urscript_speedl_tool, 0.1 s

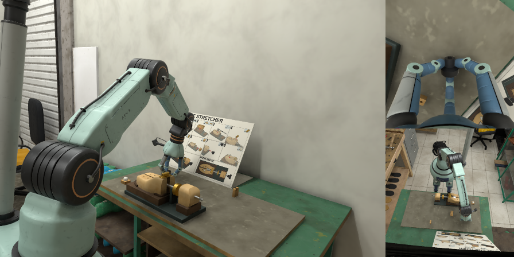R -87 431 1140, -22 98 4, 67 12 74, 22, tips 0 -19 146, 17 9 146, -16 9 146. Base. Camera 465, 1 20 98, 100 -5 0

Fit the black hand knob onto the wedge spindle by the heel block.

speedl(in_tool([0.005, -0.005, -0.044, 0.00, 0.00, 0.00]), a=5)
rq_move(243)
set_thumb([0.000, 0.000, 0.000])
set_index([0.000, 0.000, 0.000])
set_middle([0.000, 0.000, 0.000])
set_base([0.000, 0.000, 0.00])
